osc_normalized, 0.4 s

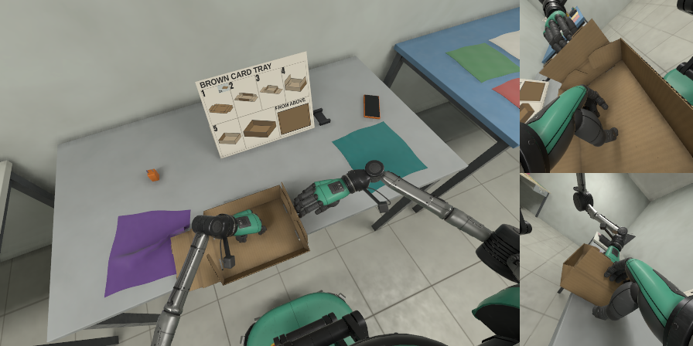R 422 -107 885, 1 52 -85, 2 85 52, 64, tips 15 8 125, 21 87 126, 4 86 125, -12 89 121, -27 88 109. L 436 83 817, 0 0 -100, -6 100 0, 27, tips 16 -18 124, 15 -75 125, 6 -44 73, -10 -40 64, -21 -39 58. Base. Camera 201 111 1601, 49 -15 -86, -34 -94 -4

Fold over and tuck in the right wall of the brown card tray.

[0.006, 0.053, 0.012, 0.020, -0.004, 0.000, -0.24, 0.000, 0.000, 0.000, 0.000, 0.000, 0.000, 0.000, 0.000, 0.000, 0.000, 0.000, 0.000, 0.000, 0.000, 0.000, 0.000, 0.000, 0.000, 0.000, 0.000, 0.000, 0.43, 0.000, 0.000, 0.000, 0.000, 0.000, 0.000, 0.000, 0.000, 0.000, 0.000, 0.000, 0.000, 0.000, 0.000, 0.000, 0.000, 0.000, 0.000]
